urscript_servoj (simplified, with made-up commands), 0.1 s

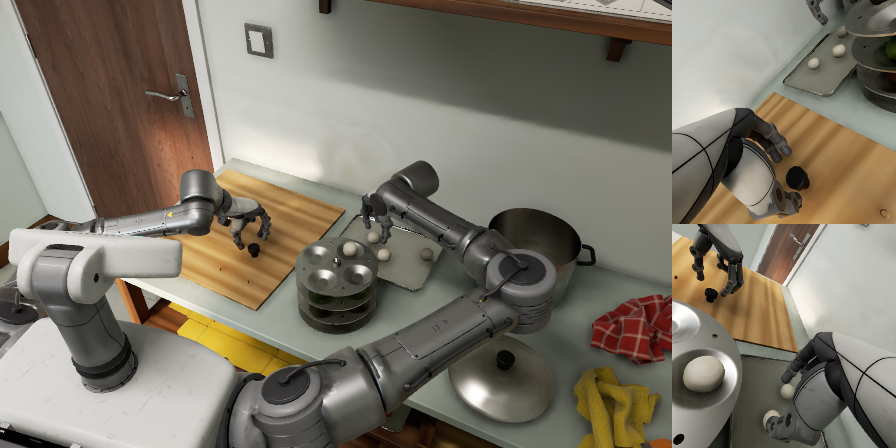R joints 80 68 -75 104 91 -48 9, 703 -218 948, -1 0 -100, 70 71 0, 30, tips 13 18 134, 16 82 136, 7 47 79, -11 43 70. L joints 57 46 -52 114 50 -74 42, 660 94 886, 0 0 -100, -85 52 0, 47, tips 13 -19 134, 26 -82 136, 7 -82 135, -11 -43 71. Torso joints 628. Base. Camera -237 -385 1768, 74 21 -64, 27 -96 -1
right: servoj([1.3948, 1.1806, -1.3125, 1.8092, 1.5802, -0.8341, 0.1593])
right: rq_move(181)
right: set_thumb([0.013, 0.018, 0.134])
right: set_index([0.016, 0.082, 0.136])
right: set_middle([0.007, 0.047, 0.079])
right: set_ring([-0.011, 0.043, 0.070])
left: servoj([0.9896, 0.7991, -0.9121, 1.9952, 0.8773, -1.2911, 0.7360])
left: rq_move(140)
left: set_thumb([0.013, -0.019, 0.134])
left: set_index([0.026, -0.082, 0.136])
left: set_middle([0.007, -0.082, 0.135])
left: set_ring([-0.011, -0.043, 0.071])
set_torso([0.628])
set_base([0.000, 0.000, 0.0000])

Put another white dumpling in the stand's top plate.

right: servoj([1.3282, 1.1161, -1.3116, 1.6817, 1.6080, -0.7945, 0.0003])
right: set_thumb([0.014, 0.018, 0.134])
right: set_ring([-0.011, 0.043, 0.071])
left: servoj([0.9888, 0.7997, -0.9118, 1.9948, 0.8776, -1.2899, 0.7352])
left: rq_move(142)
left: set_thumb([0.013, -0.020, 0.134])
left: set_index([0.026, -0.081, 0.136])
left: set_ring([-0.011, -0.043, 0.072])
set_base([0.000, 0.000, 0.0001])
